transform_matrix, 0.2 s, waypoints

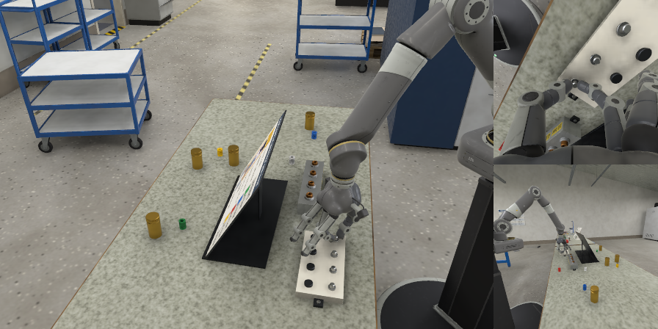R 556 -114 47, 0 0 -100, 100 -7 0, 7, tips 0 -18 175, 30 114 166, 0 13 177, -30 114 165. Base. Camera 1185 576 854, -39 -75 -54, -88 47 -2
matrix: 0.075 0.997 0.001 0.556 0.997 -0.075 -0.002 -0.114 -0.002 0.001 -1.000 0.047; gripper: 0.007; thumb: 0.000 -0.018 0.175; index: 0.030 0.114 0.166; middle: 0.000 0.013 0.177; ring: -0.030 0.114 0.165
base: 0.000 0.000 0.000

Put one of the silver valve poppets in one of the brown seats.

matrix: 0.075 0.997 0.000 0.555 0.997 -0.075 -0.002 -0.114 -0.002 0.000 -1.000 0.060; gripper: 0.000; thumb: 0.000 -0.012 0.173; index: 0.030 0.106 0.171; middle: 0.000 0.003 0.174; ring: -0.030 0.106 0.170
